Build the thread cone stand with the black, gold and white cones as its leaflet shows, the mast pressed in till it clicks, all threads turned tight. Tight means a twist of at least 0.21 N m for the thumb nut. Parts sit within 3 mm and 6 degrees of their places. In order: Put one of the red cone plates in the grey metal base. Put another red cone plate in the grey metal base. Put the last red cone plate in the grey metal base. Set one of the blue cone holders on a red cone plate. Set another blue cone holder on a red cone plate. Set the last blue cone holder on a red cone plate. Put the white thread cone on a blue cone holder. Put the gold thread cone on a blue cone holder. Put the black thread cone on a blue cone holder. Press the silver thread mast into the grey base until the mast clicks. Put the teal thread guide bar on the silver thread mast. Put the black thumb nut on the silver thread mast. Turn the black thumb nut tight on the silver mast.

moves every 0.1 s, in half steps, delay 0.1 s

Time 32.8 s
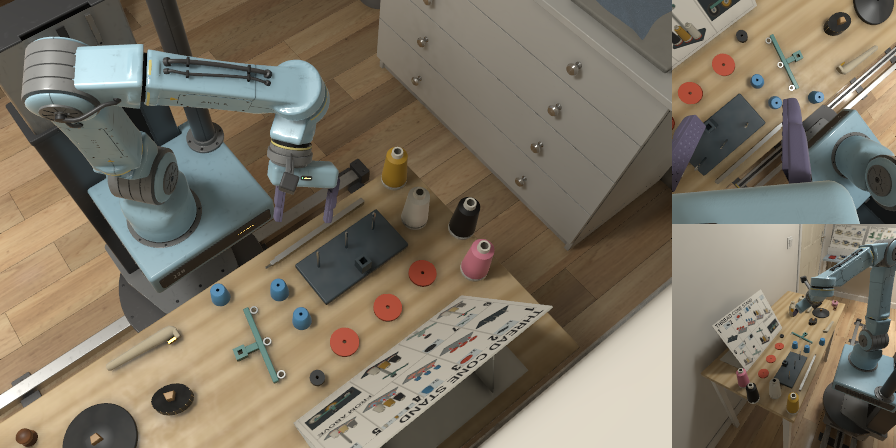C562 R473725377484576437406470486072e401670401

hold
B500495500
B500484500
B499469500
B499456499
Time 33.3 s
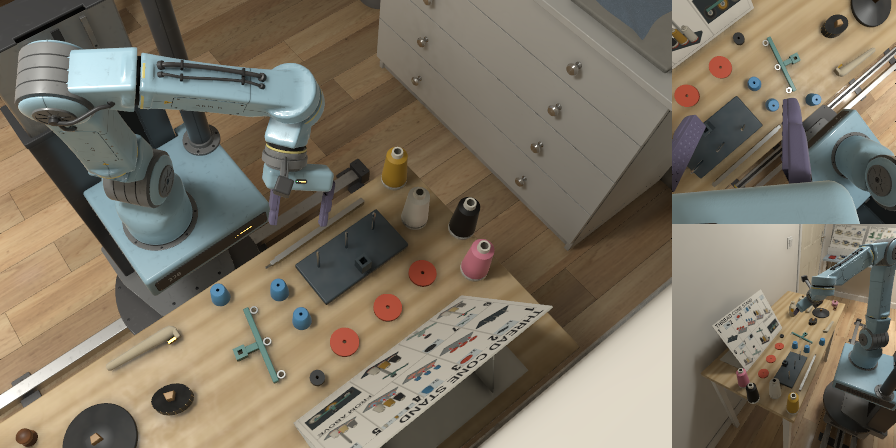C562 R469725374484576437406469486072e399670400

B499448499
B499447499
B500451500
B499460500
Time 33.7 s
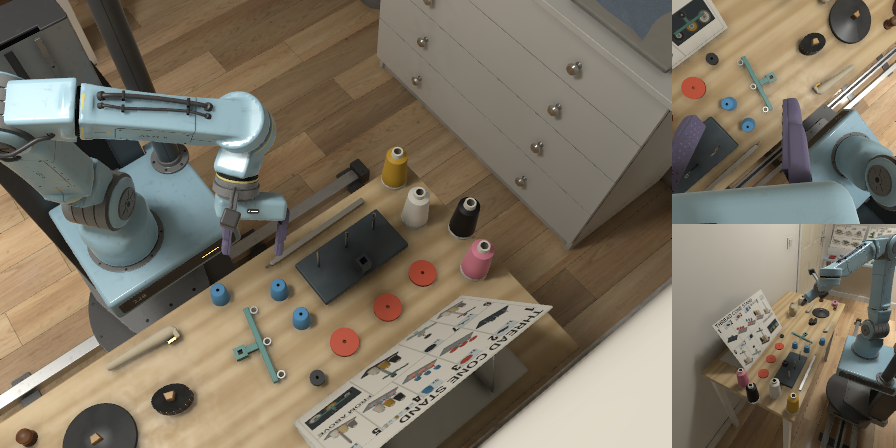C562 R451725360484576437406470487072e382670387

B499473500
B500489500
hold
hold
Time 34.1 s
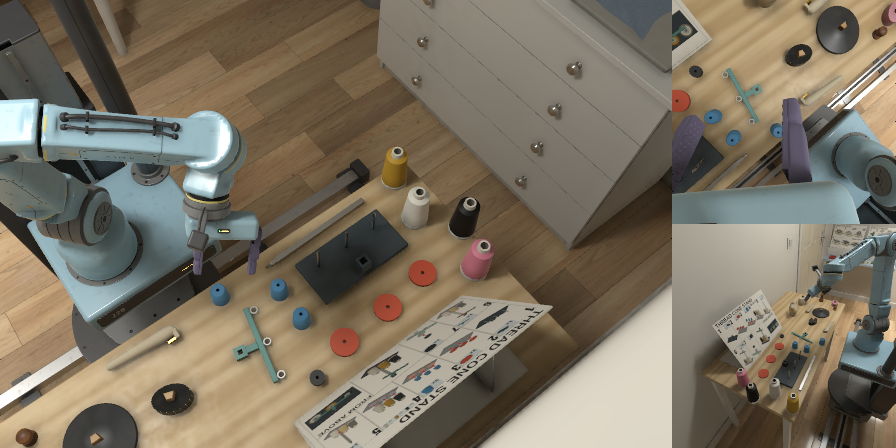C562 R443725354484577438406470487072e371670379

hold
hold
hold
R519498497501498497500
R540498496502498492500
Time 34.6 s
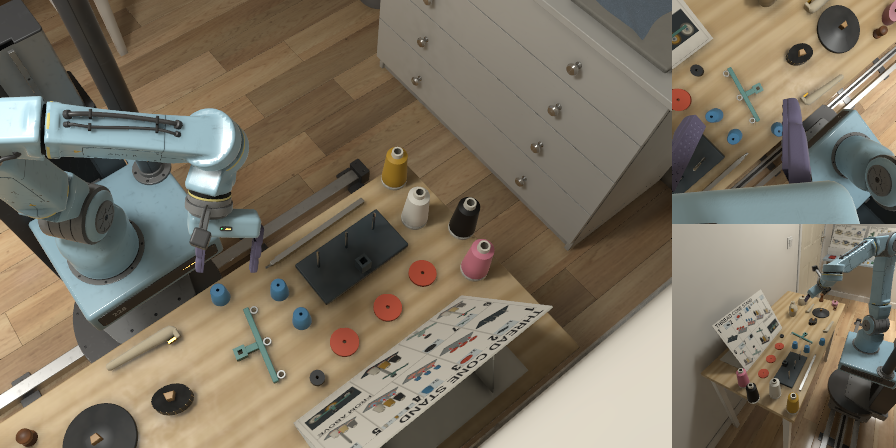C562 R443725355484576437406470487072e372670380

R554506496504498491500e535500511
R560512493502496489500e542504499
R563518495502496489500
R575526491503496486500
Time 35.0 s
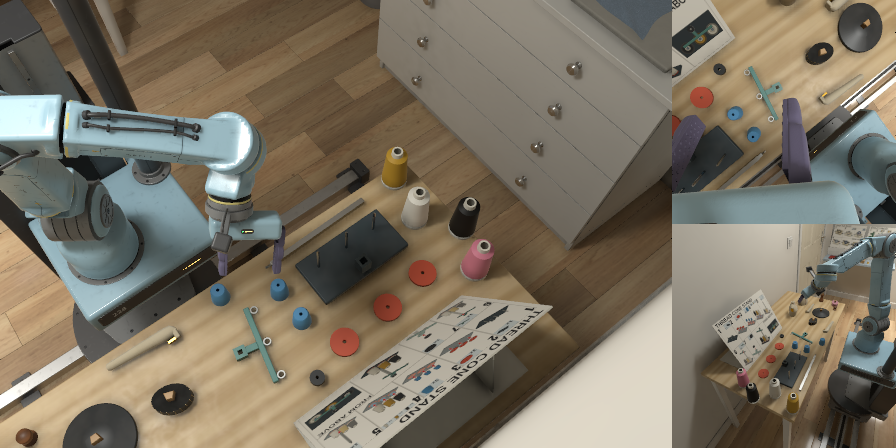C562 R454726354491578439404476484072e379670380

R586534490505494485500
R592540492505494482500
R589544491505494482500
R583546492504494483500e560542445
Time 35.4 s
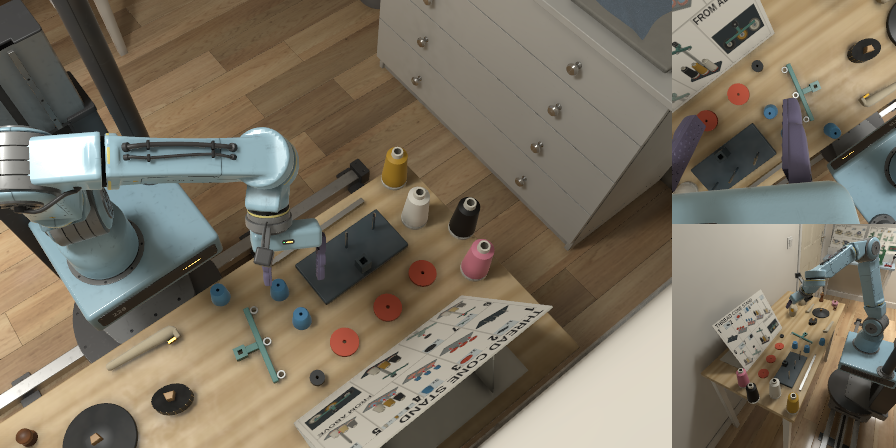C562 R472733352501581441403487480072e392676368

R572546494503494486500e551542453
R551538494502496489500
R534526497502496492500
R515512498501498494500
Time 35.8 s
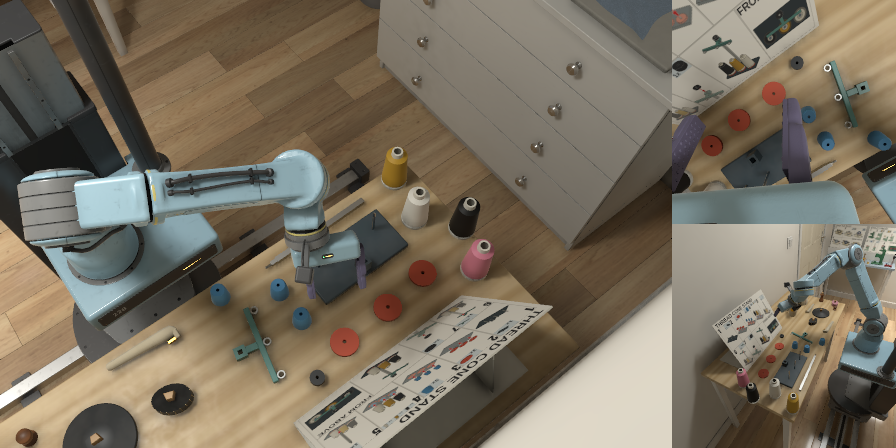C562 R487743351511582444403498477072e404685359

hold
hold
hold
R500500500
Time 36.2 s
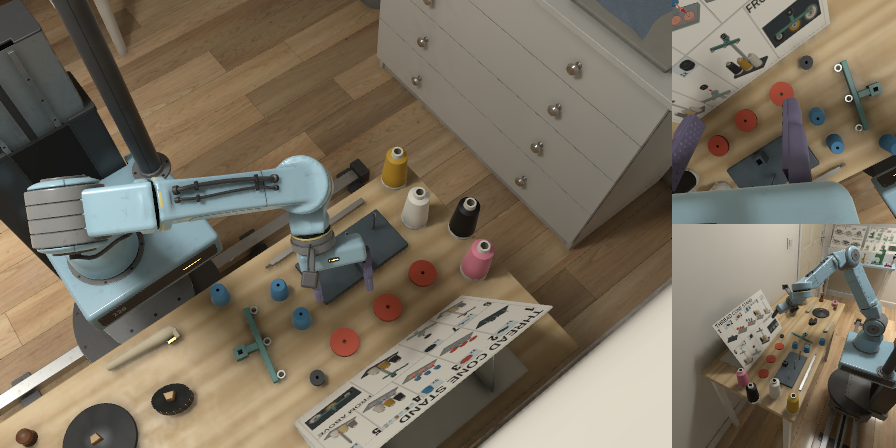C562 R489744351514582444403500476072e405686358

R500506500
R500516500e501516497
R500528500e500532500
R500538500e498540501
R500544500e500542500
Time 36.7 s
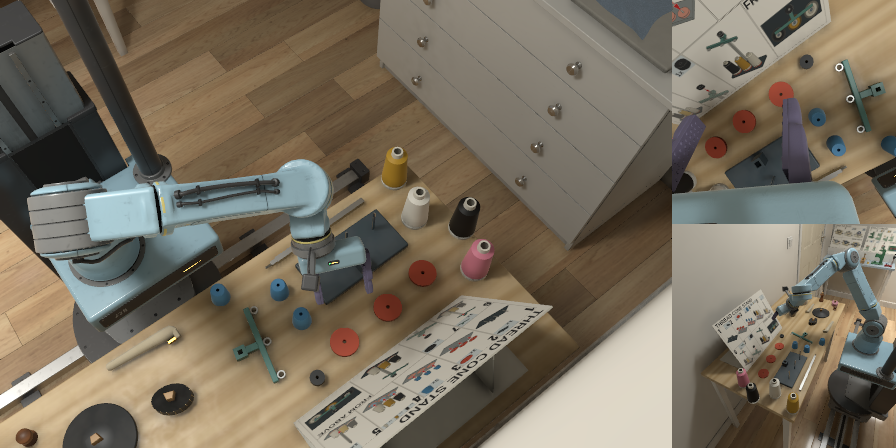C562 R489748350514582444403500476072e405690357

R500552500e502544496
R500548500e501542497
R500542500e500540500
R500540500e500540500
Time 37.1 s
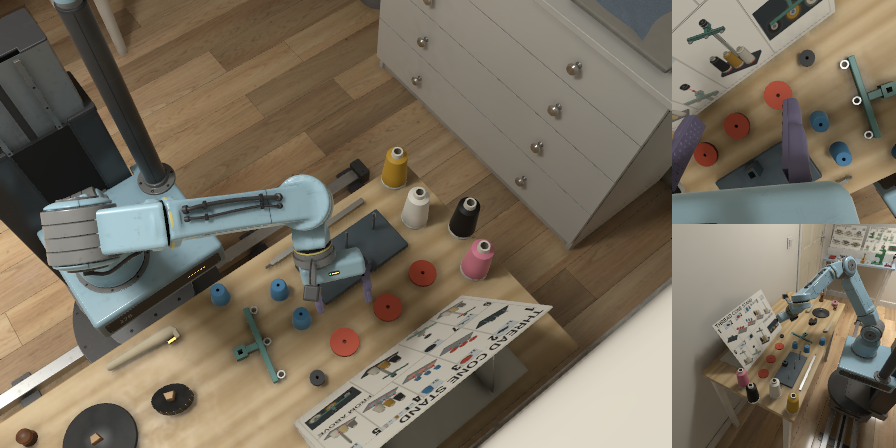C562 R489758350514582444403500476072e406699357

R500538500e500538500
R500540500e500538500
R500538500e500538500
R500536500e498538501
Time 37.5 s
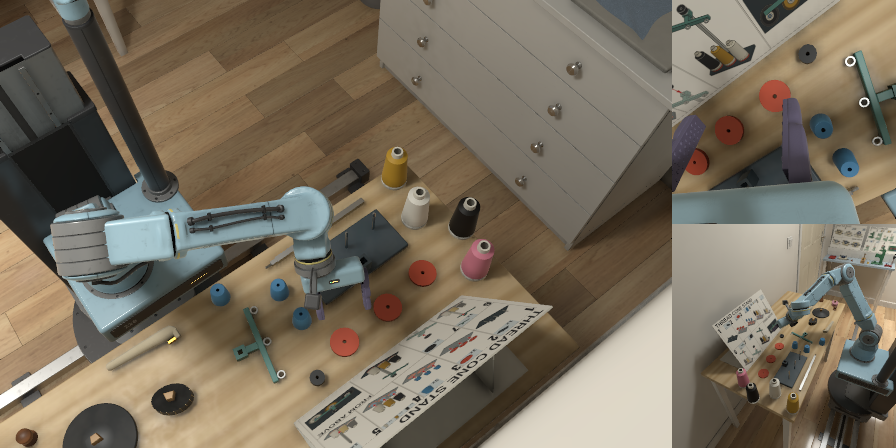C562 R489767350514582444403500476072e406708357

R500538500e498540501
R500540500e500540500
R500540500e500540500
R500540500e500540500
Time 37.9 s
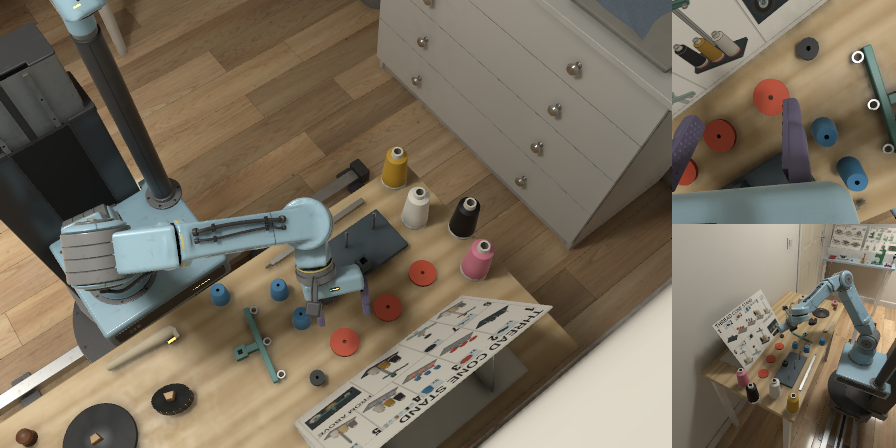C562 R489776350514582444403500476072e406717357

R500538500e500540500
R500538500e500540500
R500540500e500540500
R500540500e500540500
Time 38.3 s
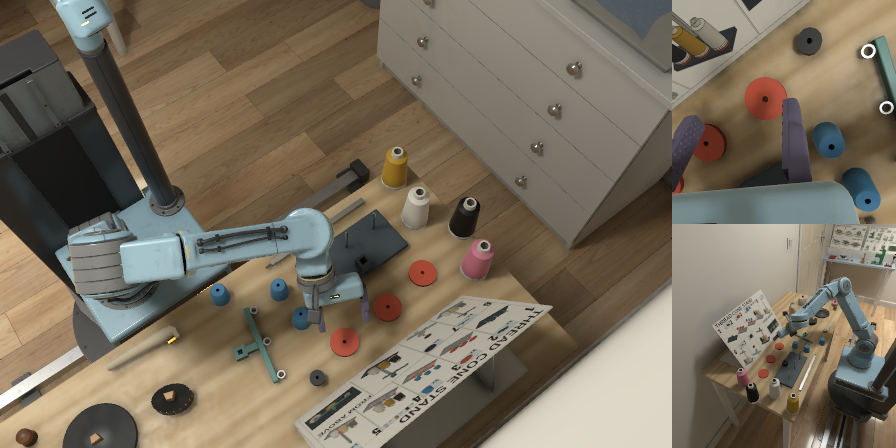C562 R489785351514582444403500476072e406725357

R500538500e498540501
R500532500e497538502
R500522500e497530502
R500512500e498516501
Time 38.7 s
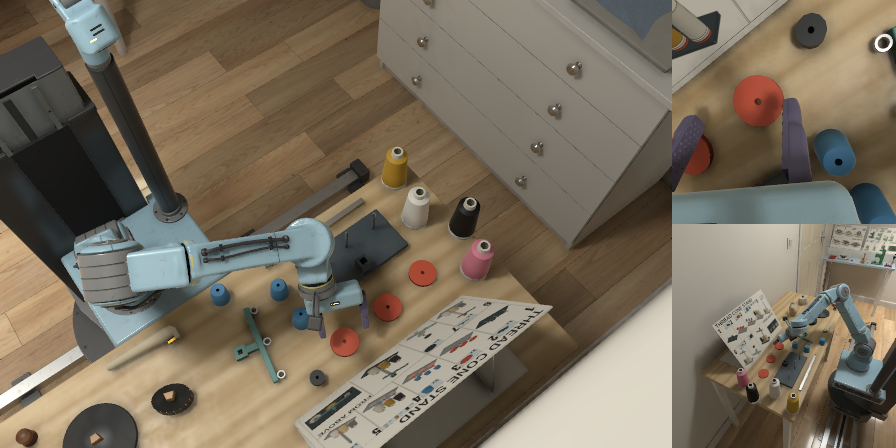C562 R489793350514582444403500476072e405734357

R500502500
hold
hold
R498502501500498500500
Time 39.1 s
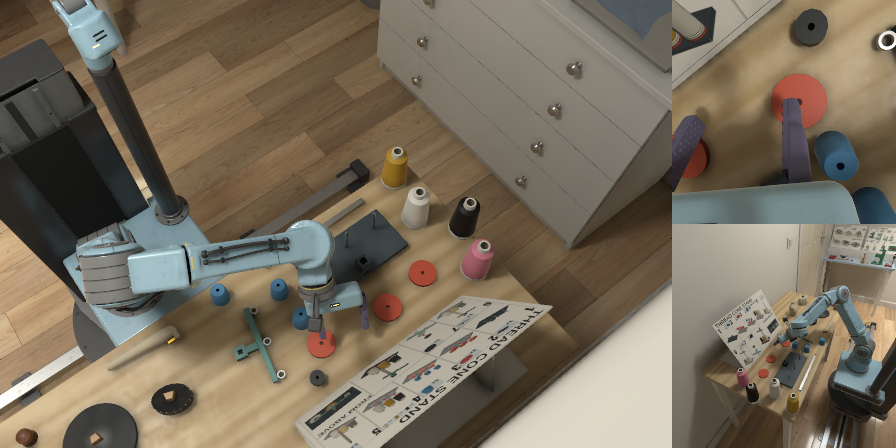C562 R489794351514582444403500476072e405736357

R492498498500490500500
R481494493500482500500
R470496490501474502500
R464498488503468501500
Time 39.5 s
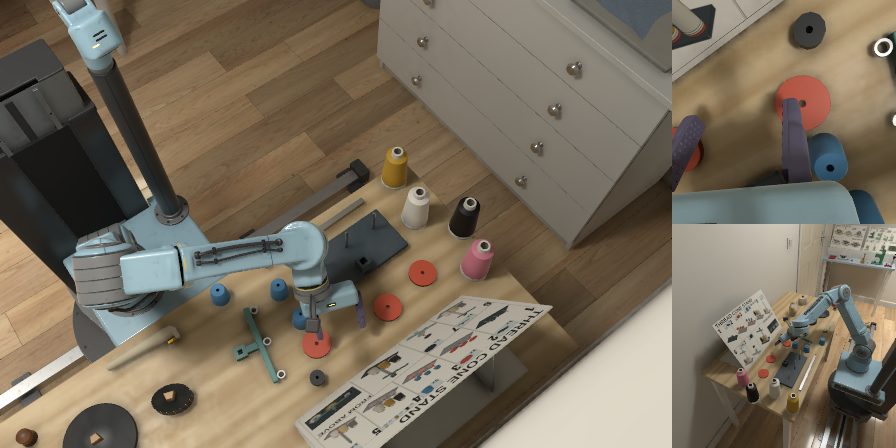C562 R487793350518582445405500469072e401735357

R461502487503464501500e429498469
R462506489501466502500e432504467
R470508490500472500500
R480508494500480500500
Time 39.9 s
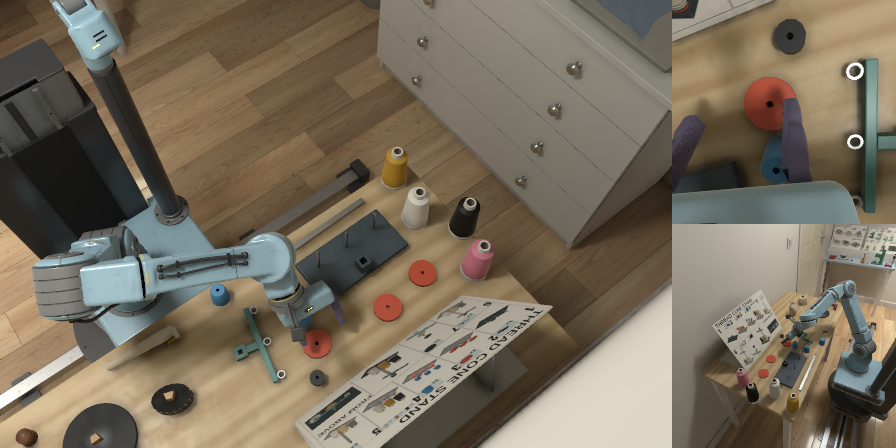C562 R479794347530583452416500446072e387734351

hold
hold
R500500500
hold
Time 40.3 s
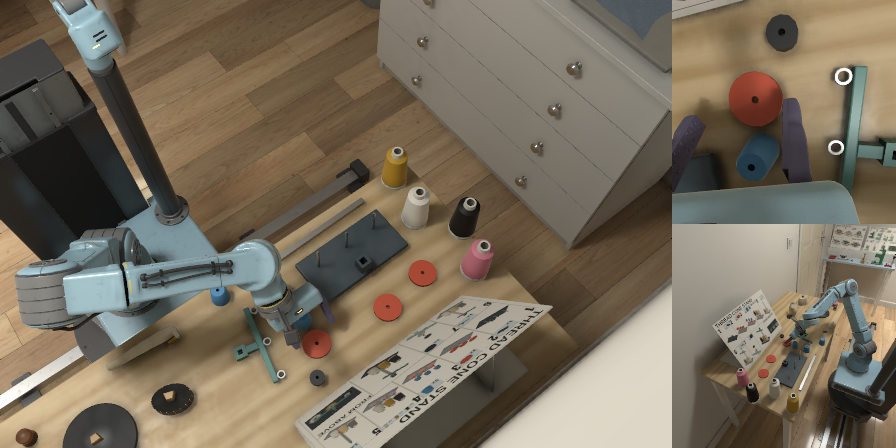C562 R477795347535583455421500438072e382735349

R501502497
R508514490
R515528486
R512538490502500499500
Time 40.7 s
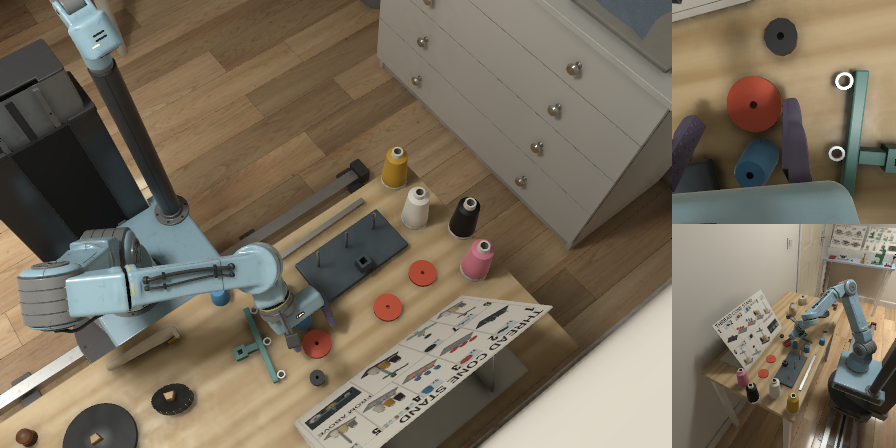C562 R478797345534583455421500439072e383735348

R507538496
R504528500
R505518504
R503508501
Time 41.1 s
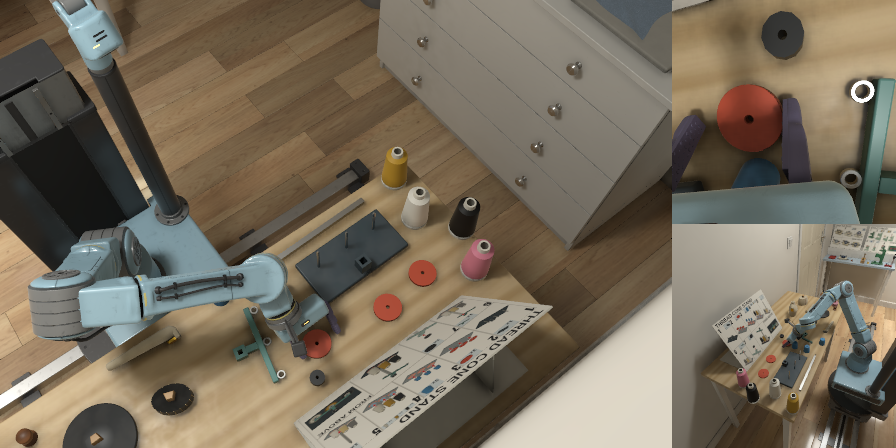C562 R479804344535583456421500439072e386738345

hold
R500500500
R500500500500498500460
R500500500500500500460
R500500500500500500460
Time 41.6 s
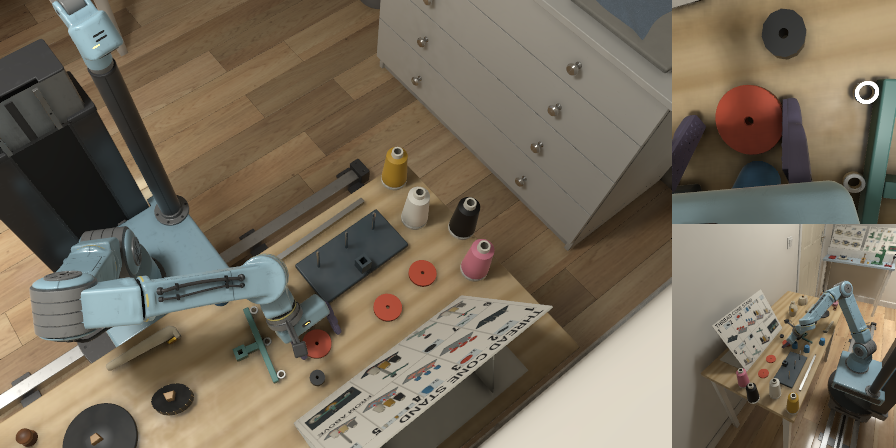C562 R480804344535583456421500438069e387738345

R500500500500500500460
R500500500500500500490
R500500500500500500490
R500496500500500500490e501502494
